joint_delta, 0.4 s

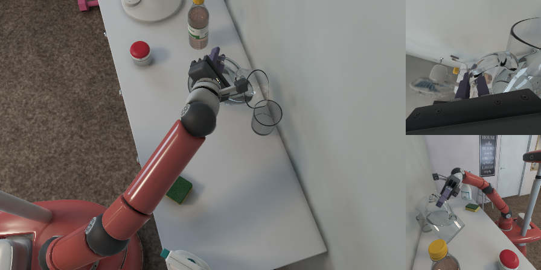R joints 5 34 69 50 0 47 17, 586 429 214, 30 91 -30, 53 -42 -73, 15. Torso joints 184. Camera 495 -75 996, 4 35 -94, 100 -9 1

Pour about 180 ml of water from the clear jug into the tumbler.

R511510511499521498513485
